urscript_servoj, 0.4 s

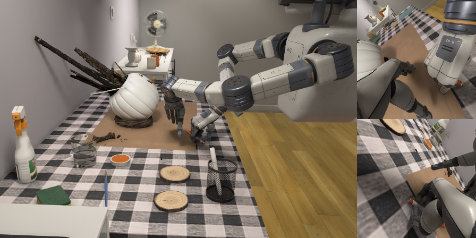R joints 69 52 -115 126 8 -62 81, 369 -125 0, 9 -12 -99, 93 37 4, 1, tips 18 34 106, 19 57 107, 6 43 71, -10 40 64, -21 39 57. L joints 68 0 -79 52 100 -62 -52, 449 -131 63, -10 -4 -99, 8 100 -5, 96, tips 15 12 123, 21 -106 124, 4 -106 125, -12 -107 121, -28 -104 102. Torso joints 527. Camera 539 1021 507, -7 -94 -33, -100 6 3
servoj([1.2080, 0.9051, -2.0123, 2.2034, 0.1436, -1.0875, 1.4138]) # right
rq_move(253) # right
set_thumb([0.018, 0.034, 0.106]) # right
set_index([0.019, 0.057, 0.107]) # right
set_middle([0.006, 0.043, 0.071]) # right
set_ring([-0.010, 0.040, 0.064]) # right
set_little([-0.021, 0.039, 0.057]) # right
servoj([1.1906, 0.0075, -1.3731, 0.9123, 1.7495, -1.0774, -0.9129]) # left
rq_move(0) # left
set_thumb([0.015, 0.012, 0.123]) # left
set_index([0.021, -0.106, 0.124]) # left
set_middle([0.004, -0.106, 0.125]) # left
set_ring([-0.012, -0.107, 0.121]) # left
set_little([-0.028, -0.104, 0.102]) # left
set_torso([0.527])

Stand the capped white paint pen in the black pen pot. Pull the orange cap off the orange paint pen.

rq_move(254) # right
set_thumb([0.019, 0.040, 0.103]) # right
set_index([0.019, 0.051, 0.105]) # right
set_middle([0.006, 0.043, 0.067]) # right
set_ring([-0.010, 0.040, 0.059]) # right
set_little([-0.020, 0.039, 0.054]) # right
set_thumb([0.015, 0.012, 0.122]) # left
set_ring([-0.012, -0.106, 0.122]) # left
set_little([-0.028, -0.105, 0.102]) # left
